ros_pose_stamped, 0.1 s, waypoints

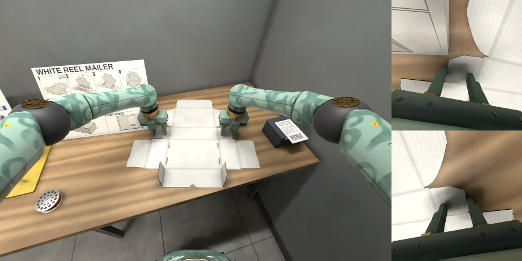R 598 -146 17, -1 6 -100, -1 -100 -6, 42. L 601 167 18, 0 -7 -100, -1 -100 7, 42. Base. Head 0 50. Camera 152 0 567, 64 0 -77, 0 -100 0
right_pose: {position: {x: 0.5984, y: -0.1464, z: 0.0165}, orientation: {x: -1.000, y: 0.003, z: 0.003, w: 0.031}}
right_gripper: {position: 0.0419}
left_pose: {position: {x: 0.6005, y: 0.1672, z: 0.0180}, orientation: {x: 0.999, y: -0.003, z: 0.001, w: 0.037}}
left_gripper: {position: 0.0417}
base: {forward: 0.0000, left: 0.0000, turn_left: 0.000}
head: {pan: 0.002, tilt: 0.872}

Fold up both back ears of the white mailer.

right_pose: {position: {x: 0.5968, y: -0.1382, z: 0.0372}, orientation: {x: -0.999, y: 0.002, z: 0.002, w: 0.046}}
right_gripper: {position: 0.0402}
left_pose: {position: {x: 0.6004, y: 0.1592, z: 0.0392}, orientation: {x: 0.999, y: -0.003, z: 0.002, w: 0.045}}
left_gripper: {position: 0.0401}
base: {forward: 0.0001, left: 0.0001, turn_left: -0.001}
head: {pan: 0.005, tilt: 0.871}
